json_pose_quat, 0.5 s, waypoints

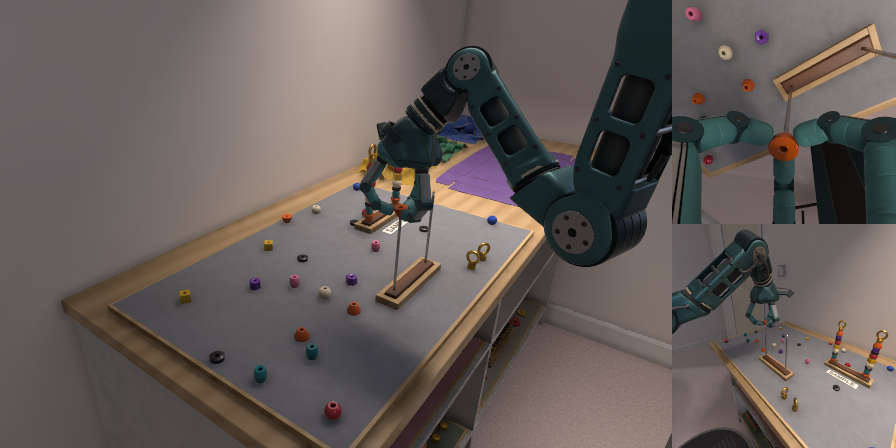R 379 -31 175, 3 7 -100, -87 -50 -7, 20, tips 0 -19 136, 15 9 135, -15 9 135. Base. Camera 45 607 510, 53 -73 -44, -80 -59 2
{"arm": {"position": [0.379, -0.031, 0.175], "rotation": [0.040, -0.865, 0.501, 0.004], "gripper": 0.020, "thumb": [0.000, -0.019, 0.136], "index": [0.015, 0.009, 0.135], "middle": [-0.015, 0.009, 0.135]}, "base": [0.000, 0.000, 0.000]}

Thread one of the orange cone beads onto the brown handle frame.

{"arm": {"position": [0.378, -0.031, 0.114], "rotation": [0.034, -0.865, 0.501, 0.001], "gripper": 0.005, "thumb": [0.000, -0.018, 0.135], "index": [0.013, 0.008, 0.134], "middle": [-0.012, 0.006, 0.133]}, "base": [0.001, 0.000, 0.000]}
